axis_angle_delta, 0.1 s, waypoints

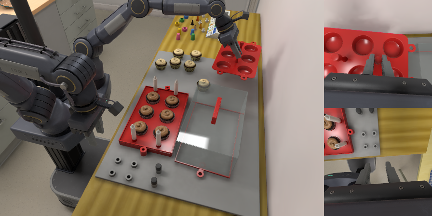R 380 -327 262, 0 0 -100, 0 -100 0, 36. L 761 265 224, 57 -8 -82, -13 -99 0, 17. Base. Camera 665 -670 800, -18 67 -72, 97 26 0

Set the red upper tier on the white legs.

right position: 0.0 0.0 0.0
left position: -3.3 -3.6 2.3; rotation: 0.02 0.32 -0.95 1.7; gripper: 0.0
base: 0.0 0.0 0.0
